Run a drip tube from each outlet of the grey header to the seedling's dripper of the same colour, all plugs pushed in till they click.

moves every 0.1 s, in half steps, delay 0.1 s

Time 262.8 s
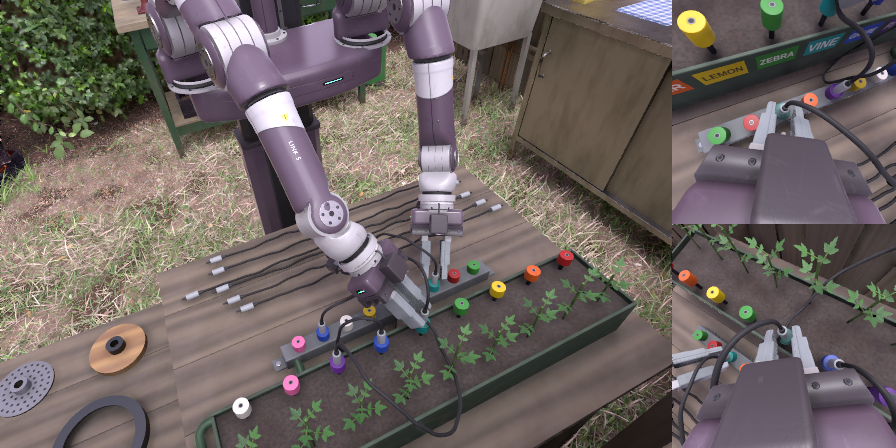C545 R526646339563571470457500410024e459559399 L539662370494573432400500509024e531557437

hold
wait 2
R498496504501500501500
R498492504501500504500
R500492503
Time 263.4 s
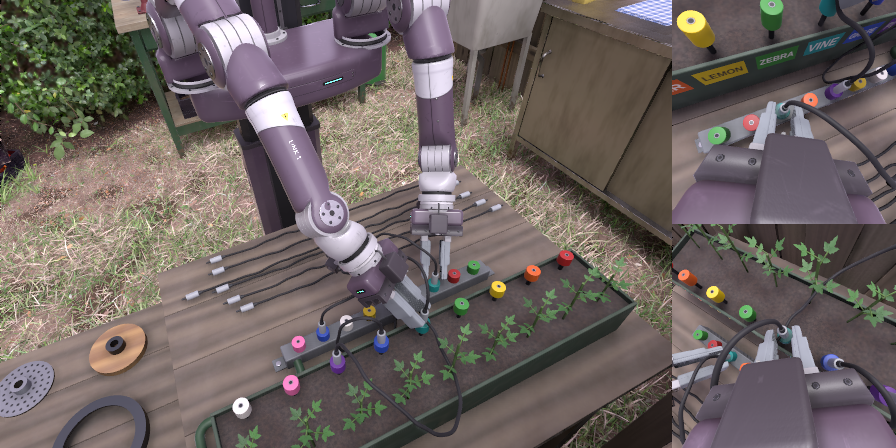C545 R526646339562572470457500410024e459558399 L539662370494573432400500509024e531558437

hold
hold
hold
R499498501500500500476
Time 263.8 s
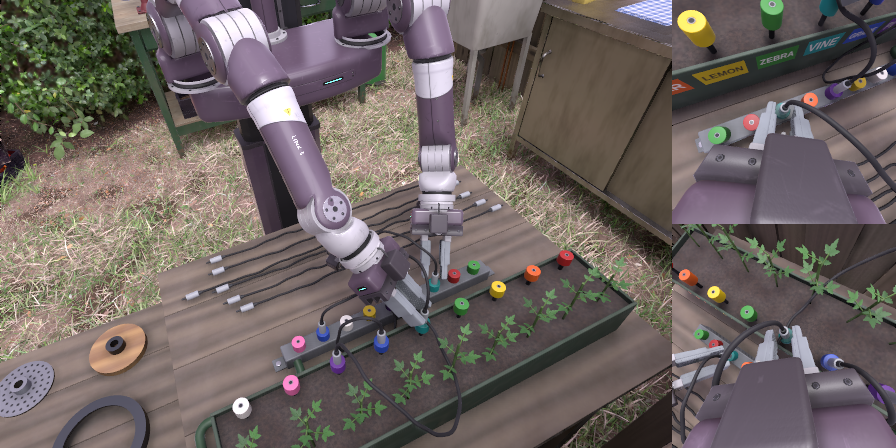C545 R526646339562573470457499410024e460557399 L539662370494573432400500509024e531558437

hold
hold
hold
hold
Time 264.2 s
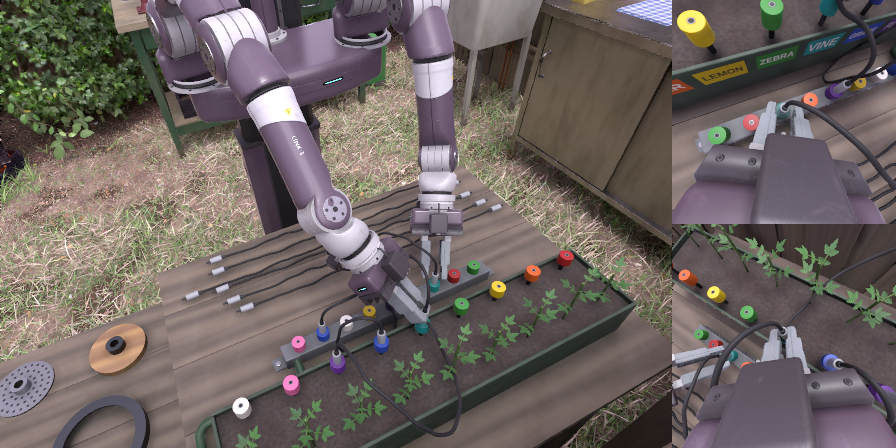C545 R526645339561573470457500410011e460557399 L539662370494573432400500509024e531558437

hold
R499492501
R499488501
R499480501
R498472504
